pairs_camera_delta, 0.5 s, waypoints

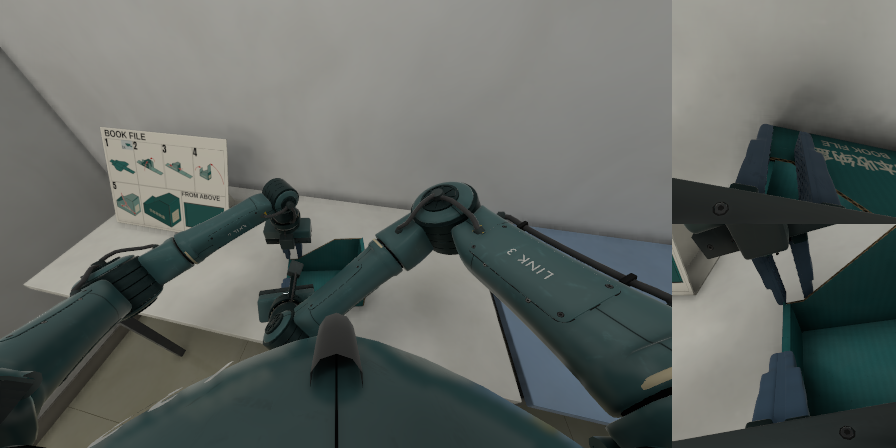R -120 147 551, -22 -14 97, 97 -8 21, 0. L -119 84 631, 0 69 72, 100 -3 3, 22. Base. Head 0 46. Camera 577, 0 -70 -72

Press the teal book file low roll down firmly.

R: position x=+12 y=+12 z=-58 rotation rx=-11.2 ry=+1.4 rz=-7.1 grip=+40 | L: position x=-38 y=-40 z=-45 rotation rx=+10.7 ry=+8.9 rz=+6.1 grip=+16 | base forward=+0 left=+0 turn_left=+0.0
